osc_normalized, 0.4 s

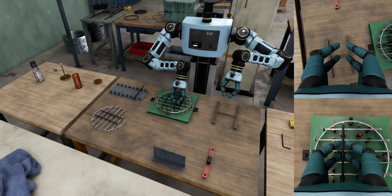R 494 -73 54, 54 -2 -84, -3 -100 0, 9, tips 18 -13 131, 19 12 131, -19 13 131, -19 -13 131. L 491 214 165, 51 -12 -85, -22 -98 0, 14, tips 19 15 131, 19 -15 131, -19 -15 131, -19 15 131. Base. Camera 1482 167 871, -72 -32 -61, -37 93 -6

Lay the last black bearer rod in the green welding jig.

[0.001, -0.004, 0.027, 0.000, 0.000, 0.000, 0.71, 0.000, 0.000, 0.000, 0.000, 0.000, 0.000, 0.000, 0.000, 0.000, 0.000, -0.001, 0.000, 0.000, 0.000, 0.000, 0.000, 0.000, 0.000, 0.75, 0.000, 0.000, 0.000, 0.000, 0.000, 0.000, 0.000, 0.000, 0.000, 0.000, 0.000, 0.000, 0.000, 0.000, 0.000]
